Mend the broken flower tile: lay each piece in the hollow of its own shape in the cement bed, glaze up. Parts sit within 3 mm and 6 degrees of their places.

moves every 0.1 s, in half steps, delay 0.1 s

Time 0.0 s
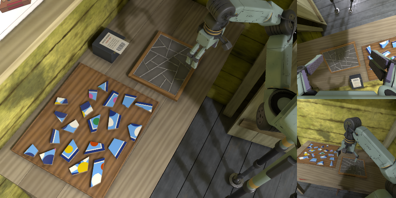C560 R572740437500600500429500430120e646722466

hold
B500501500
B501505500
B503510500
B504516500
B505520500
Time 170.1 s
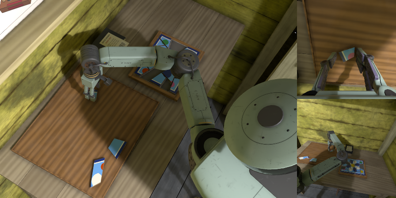C560 R467804430500600500459500409056e557754435

R502516501
R500512500
R500508500
hold
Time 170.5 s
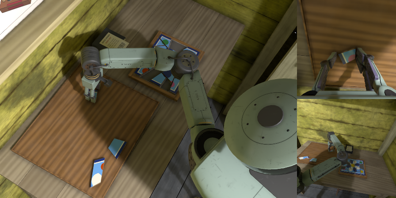C560 R468807430500600500459500409056e557756435

R500502500
R498500499500500500487
hold
R500500500
hold
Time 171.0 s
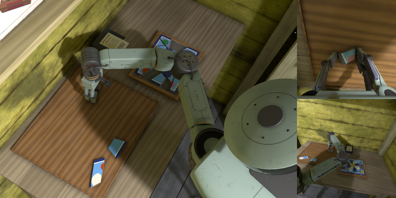C560 R468807430500600500459500409049e557756435

hold
hold
hold
hold
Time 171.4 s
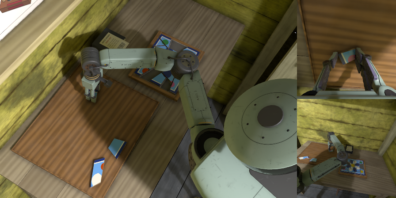C560 R468807430500600500459500409048e557756435

R500492500
R502484501
R504474501500506500500
R512468503500516500500
R526468504500536500500
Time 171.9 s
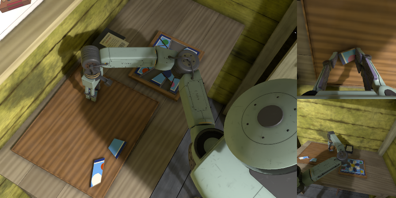C560 R468803430500600500456500410048e558753435

R542470508500556500500
R554478511500570500500
R562486512500580500500
R562494512498582499500
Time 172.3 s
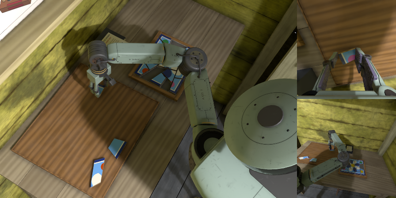C560 R478797432500600501422500437048e569749435

R564498513498584499500
R564500513498586499500
R562498512500584500500
R564500513500584500500
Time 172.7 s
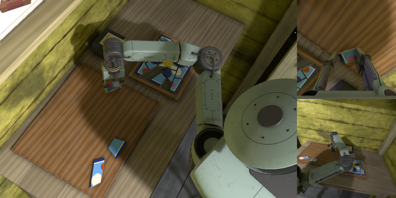C560 R491797435500600500400500494048e583745434

R563500510498582499500
R564500513498586499500
R564500513501586498500
R564500513501584498500
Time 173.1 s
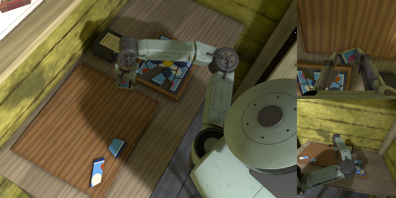C560 R505797437500600500416500554048e597741430

R564500513500584500500
R565500511498584499500e559494476
R562500512498582499500e556506479
R562500512500584500500e554498474
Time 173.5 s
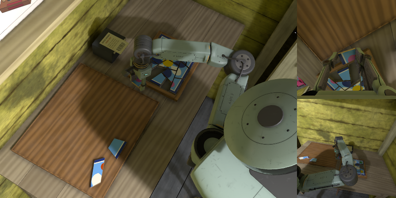C560 R519797440500600500463500593048e609739425

R562500512500584500500e553492470
R564498513500584500500e554510474
R562500512500582500500e550508473
R560502511501580498500e546492467
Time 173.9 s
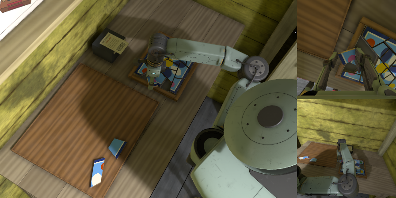C560 R532797443499600500524500597048e621740419

R558504511499578497500
R546508508498562499500
R534510507500546500500e526508483
R522510505500530500500e519524495
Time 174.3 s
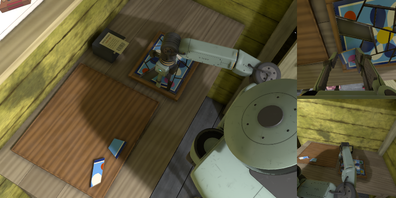C560 R543798445500600500569500572048e629739413

R514512503500518500500e512528503
R506512502
R502512501501504498500
R500508500
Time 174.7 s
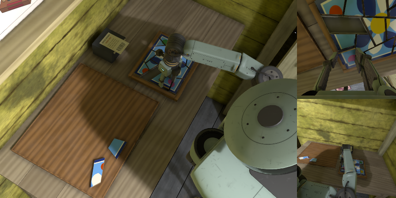C560 R546800445500600500577500564048e630742414

R500504500
R500502500
hold
hold
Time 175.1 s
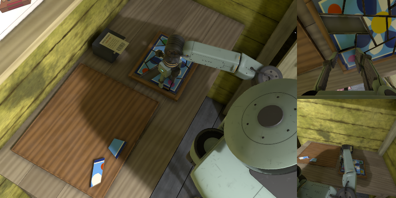C560 R546801445501600500578500563048e630742414

R500506500
R500512500
R500512500
R500508500
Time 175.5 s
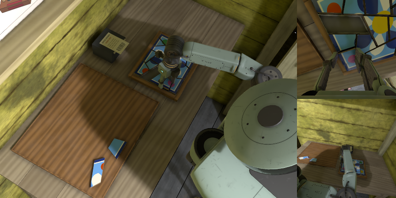C560 R546803445501600500578499563048e630743414

hold
hold
R500500500499500502510
R500500500499500502504
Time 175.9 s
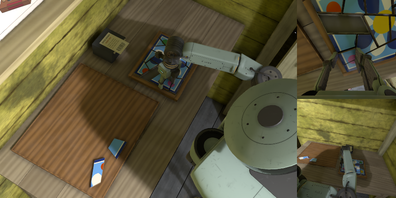C560 R546804445500600500578500563050e631744414

R500500500500500500500
hold
hold
hold
R500492500
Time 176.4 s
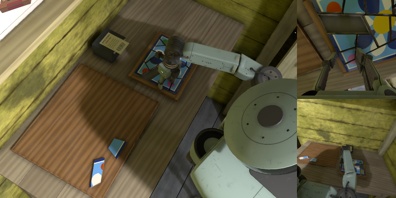C560 R546804445500600500578500563053e631744414

R499484497
R492480488500502500500
R482478475500506500492
R466478452500512500500
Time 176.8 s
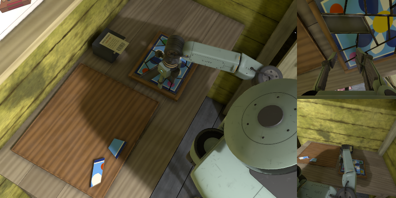C560 R544800443500600500579500562052e630741414

R449482428500516500500e474478511
R436488407500520500500e460500529
R428494395500524500500e447496535
R423498391500526500500e433500544
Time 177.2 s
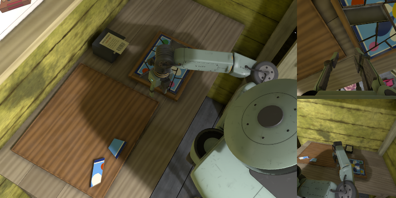C560 R531797424500600501587500549045e621738418

R425498392498524499500e419496545
R425500392497524501500e408502547
R425500392499526502500e394502543
R422500389499526502500e375508542
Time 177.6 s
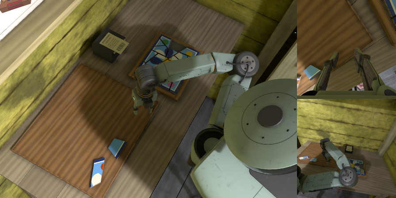C560 R515797401500600501595500532045e601738428

R425502392497524501500e368500528
R425502392497524501500e361500517
R423500391499526502500e348508508
R421500391499526502500e345508493
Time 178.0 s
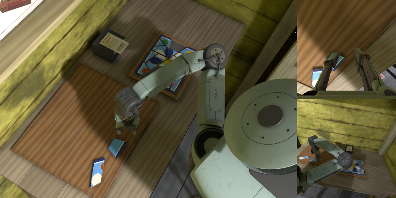C560 R499797377500600501599500514045e570738432

R423502391498526499500e353494475
R424504394497524501500e357504464
R430508401499522502500e373506457
R445514422499518502500e403500457
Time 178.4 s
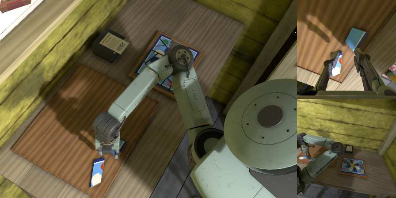C560 R484798354501600500600499497045e540738425

R461516447499514502500e440496467
R474516468499510502500
R485518483
R492514493
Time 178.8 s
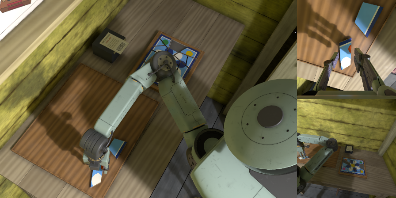C560 R478801346500600501599500490045e530738419

R497512497
R500508500
hold
R499502502
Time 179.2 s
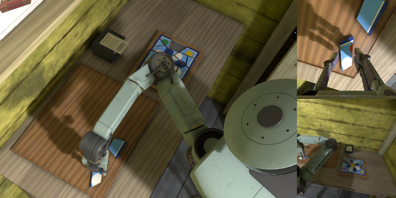C560 R477803346500600500599500490045e530738419

hold
hold
hold
R500508500
R500514500500502500500
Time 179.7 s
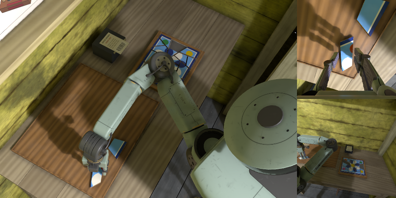C560 R477804346500600500599500490045e530739419

R500514500
R500510500
R501508498
R500506500
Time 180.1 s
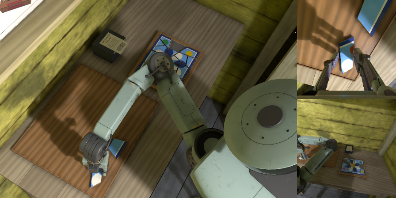C560 R477806346500600500599500489045e529739419

hold
hold
R500500500500500500487
hold
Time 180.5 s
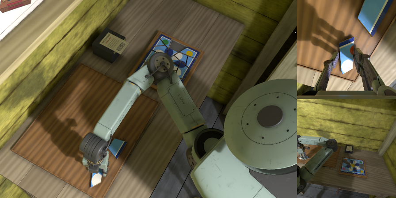C560 R477807346500600500599500489044e529740419

hold
hold
hold
hold
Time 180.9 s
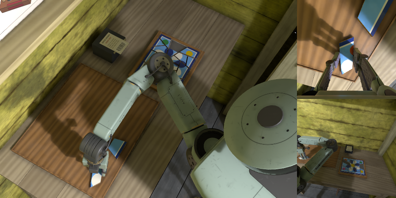C560 R477807346500600500599500489037e529740419

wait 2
R500492500
R502484501
R505474509500494500500
R510468523500486500500
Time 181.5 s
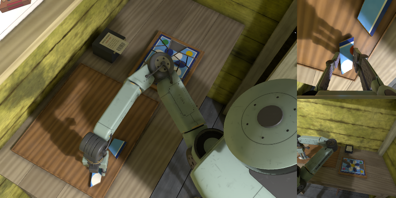C560 R478805346500600500599500489037e530738420

R524466553500470500500
R539470580500452500500e577526549
R551480603498438499500e600544558
R556488618501430498500e612552554
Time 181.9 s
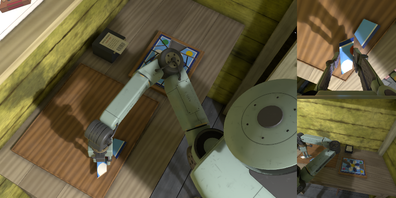C560 R484798359499600500599501517037e546743429

R558494623501426498500
R557498625501426498500e627530528
R558500623503426499500e630510514
R560500624503426499500e627496500
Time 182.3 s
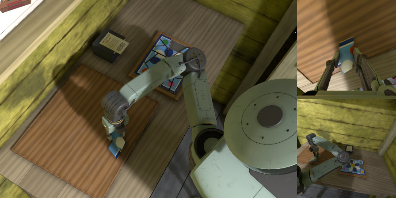C560 R496797385500600499576501565037e573751436

R560500624502426501500e624490487
R557500625500426500500e611488480
R558500623500426500500e597500479
R559500625503424499500e583502477
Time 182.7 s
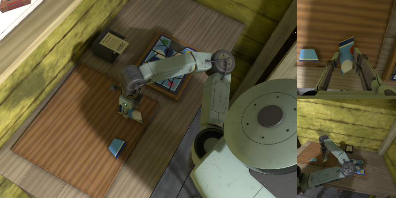C560 R508797412500600499531501595037e598750433

R558500623503424499500e567506479
R558500623503424499500e557496478
R556502622500428500500e547496480
R552504616502432501500e531504487
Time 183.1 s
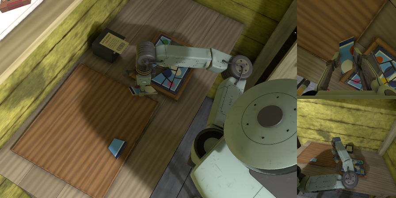C560 R521797438500600499477501597037e611751428

R542508593502444501500e517518496
R531510567503458499500
R519512544503472499500
R510512528503482499500
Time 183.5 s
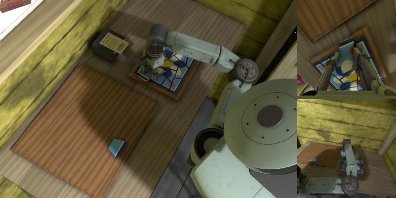C560 R530798456500600500443500582037e614754428

R504512512
R500510504500496500500
R499508502
R500506500500500500500
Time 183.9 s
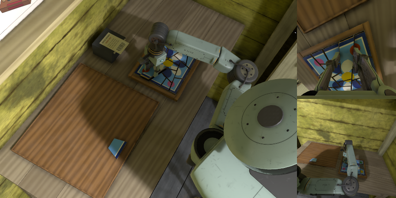C560 R531801459500600500438500578037e614756428

hold
hold
hold
R500504500
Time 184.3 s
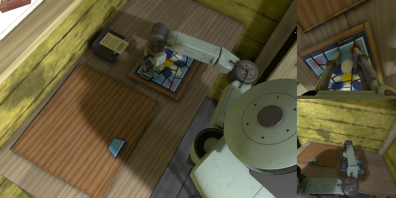C560 R531802459500600500438500579037e614756428

R500510500
R500510500
R500506500
hold
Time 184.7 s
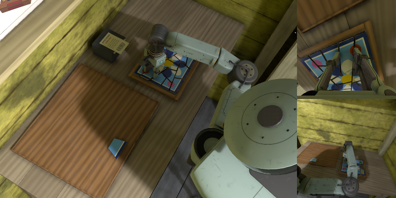C560 R531803459500600500438500579037e614757428

hold
hold
R500500500500500500510
R500500500500500500504
hold
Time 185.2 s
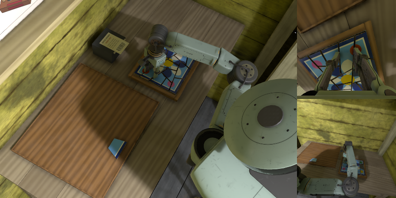C560 R531803459500600500438500579042e614757428

hold
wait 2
R500492500
R499484497
R494478487
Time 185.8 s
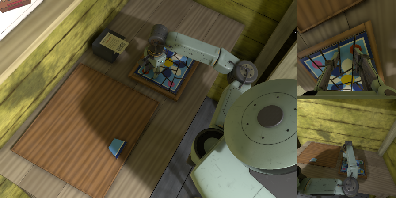C560 R531802459500600500438500579041e614756428

R487476469500496500520e497474497
R475478440500492500500e495468496
R465484415500488500500
R455490391500486500500
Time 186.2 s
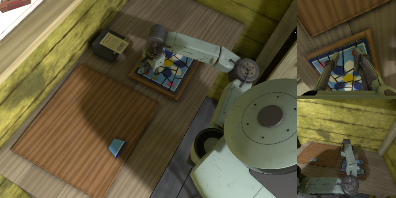C560 R527798449500600501435500576048e613751427

R450494378498484499500
R449498376498484499500
R446500372497482501500
R449500376497482501500
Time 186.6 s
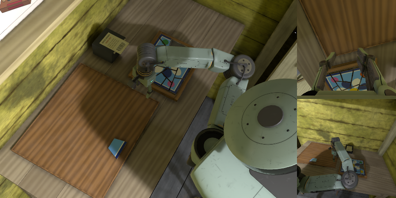C560 R516797424501600501427500568061e604747430

R449500376500484500500
R449500376500484500500
R447502375497484501500
R449506376497484501500
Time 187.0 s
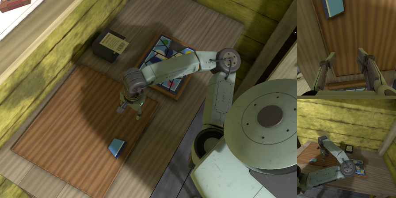C560 R506797397501600501419500558061e585741433

R452508384497484501500
R462512407497486501500
R470516430497490501500
R480518458
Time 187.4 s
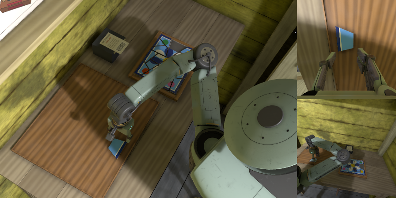C560 R497799374501600501413500549061e564738431

R489518478499498502500
R496516490
R498512495
R498508499
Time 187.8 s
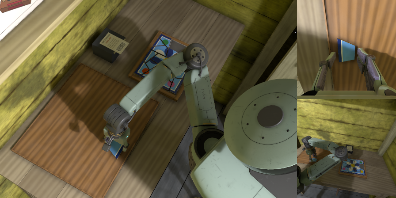C560 R495803370500600500412500548061e561738431

R499506502
hold
hold
hold
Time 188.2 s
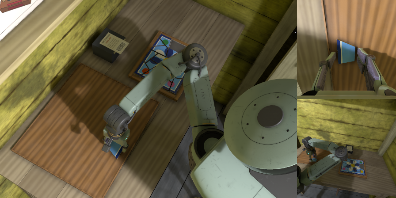C560 R494804370500600500412500548061e561739431

R500506500
R502514501500498500500
R502514501
R500510500
R498508499
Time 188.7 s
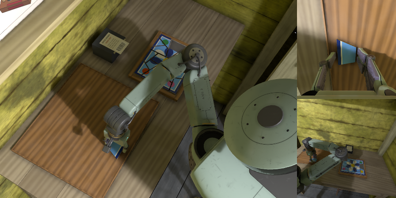C560 R495806370500600500412500547061e561740432

R500506500
hold
hold
R500500500500500500487
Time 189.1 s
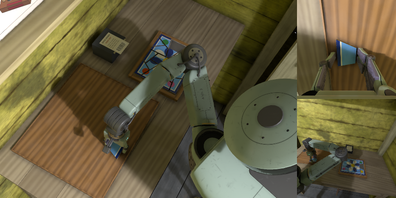C560 R495807370500600500412499547061e560740432

hold
hold
hold
hold
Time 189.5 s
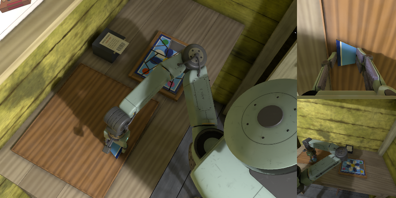C560 R495807370500600500412499547054e560740432

hold
hold
hold
R500492500
R500484500500502500500
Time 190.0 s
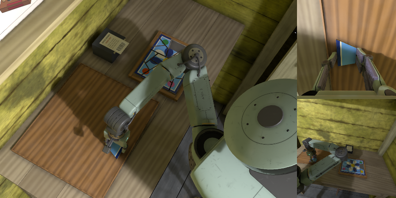C560 R495806370500600500412500547053e561740432

R502474505500506500500
R506468513500514500500
R515466532498532499500e533516509
R525470551500552500500e557522514
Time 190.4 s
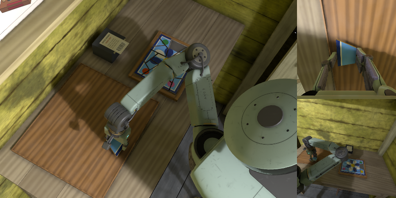C560 R496800373500600500418500558053e565739432

R534480565500568500500
R539486574501576498500
R540492577501580498500
R541498579501582498500
